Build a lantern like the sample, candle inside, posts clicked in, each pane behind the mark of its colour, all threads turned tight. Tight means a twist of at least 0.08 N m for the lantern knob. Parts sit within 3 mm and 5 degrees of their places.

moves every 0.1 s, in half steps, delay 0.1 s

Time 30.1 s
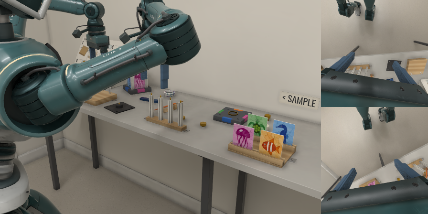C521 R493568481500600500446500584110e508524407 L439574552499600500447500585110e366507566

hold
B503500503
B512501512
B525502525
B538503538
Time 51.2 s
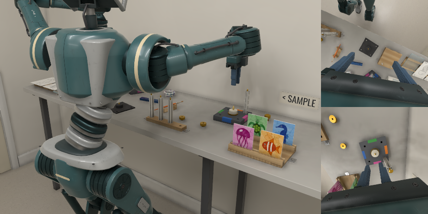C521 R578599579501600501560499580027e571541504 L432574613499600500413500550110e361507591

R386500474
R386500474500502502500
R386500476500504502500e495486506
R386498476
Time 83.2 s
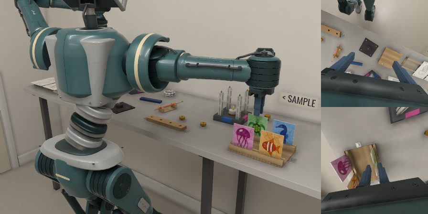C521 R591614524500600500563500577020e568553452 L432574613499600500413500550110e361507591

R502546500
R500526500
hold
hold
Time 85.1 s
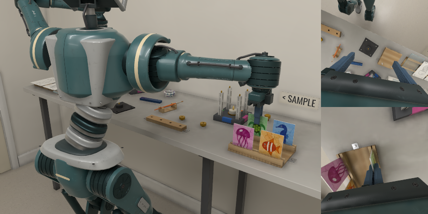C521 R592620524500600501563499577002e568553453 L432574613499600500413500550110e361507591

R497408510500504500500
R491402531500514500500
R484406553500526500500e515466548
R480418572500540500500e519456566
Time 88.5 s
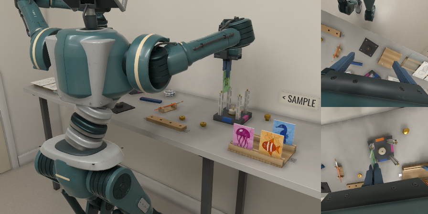C521 R572593587500600500581500441002e566535512 L432574613499600500413500550110e361507591

hold
R500528500
R500558500
R502580500
R502582500e503528508
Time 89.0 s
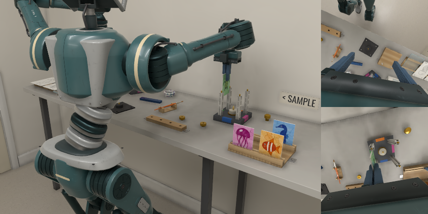C521 R572599587500600500581500441002e567538513 L432574613499600500413500550110e361507591

R500576500500500498500
R500562500
R500542500
R502526500
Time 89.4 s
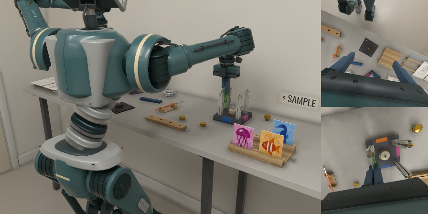C521 R572614587500600500581500441002e567543514 L432574613499600500413500550110e361507591

R502512500
hold
hold
R500502500500500500511
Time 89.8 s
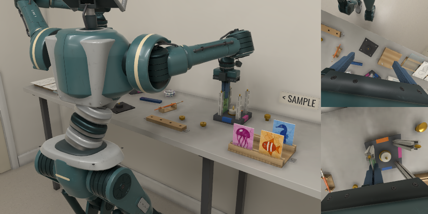C521 R572618587500600500581500441002e567545514 L432574613499600500413500550110e361507591

hold
hold
hold
R502484500
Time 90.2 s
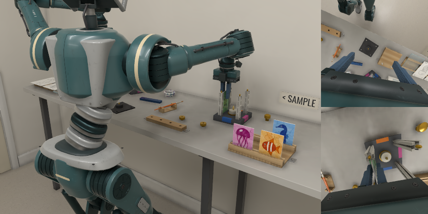C521 R572618587500600500581500441013e567545515 L432574613499600500413500550110e361507591

R502458500
R500436498
R503428490500498500500
R514440467498488500500
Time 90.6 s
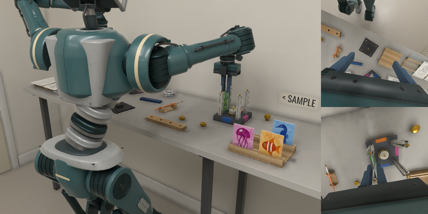C521 R573607587500600500581500441013e568540512 L432574613499600500413500550110e361507591

R529464437498474500500
R540486412500462502503
R545498400500452502500
R545502398500444500500e516504403
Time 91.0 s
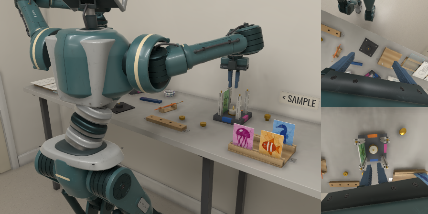C521 R579602573500600500591500459016e571539501 L432574613499600500413500550110e361507591

R545504400498440500500e510510407
R545504400498438502500e505520410
R547506398498436502500e500524409
R547506398500434500503e494526409
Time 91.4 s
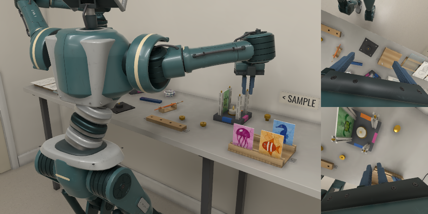C521 R589602552500600500600500502016e574542481 L432574613499600500413500550110e361507591

R545506398500432500500e489526414
R545504400500434502500
R545504398498438502500
R545504398498444500500
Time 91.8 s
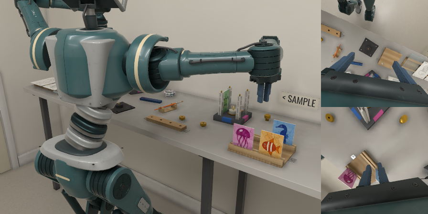C521 R599603531500600501588500547019e571547462 L432574613499600500413500550110e361508591

R545506400500448500500
R541514412500458500500
R532526429498470500500
R519530456498482500500
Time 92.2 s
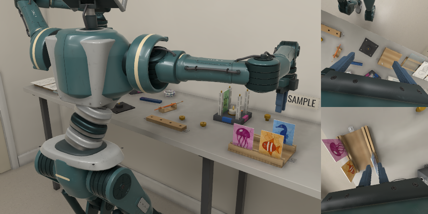C521 R608605511501600501567499574019e567554449 L432574613499600500413500550110e361508591

R508526481
R502518496
R502510500
R500506500
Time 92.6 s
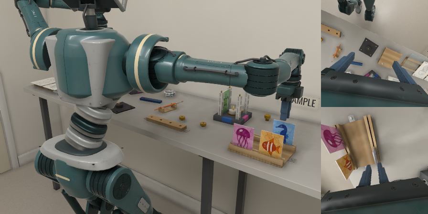C521 R610610507500600500563500577019e565555446 L432574613499600500413500550110e361508591

hold
hold
hold
R504524504
R507546509500498500500
